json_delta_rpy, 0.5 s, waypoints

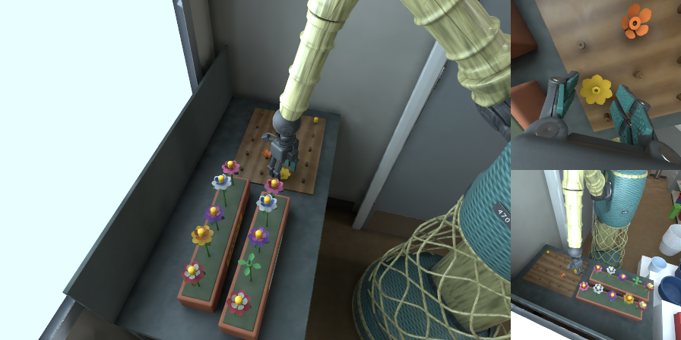R 572 -437 57, 1 0 -100, -89 -46 0, 65. Base. Camera 808 222 912, -13 -62 -78, -97 22 -2

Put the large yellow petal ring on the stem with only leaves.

{"arm": {"position": {"x": -0.6, "y": 0.0, "z": -12.6}, "rotation": {"roll": -0.2, "pitch": 0.0, "yaw": 0.3}}, "base": {"forward": -0.1, "left": 0.0, "turn_left": 0.0}}
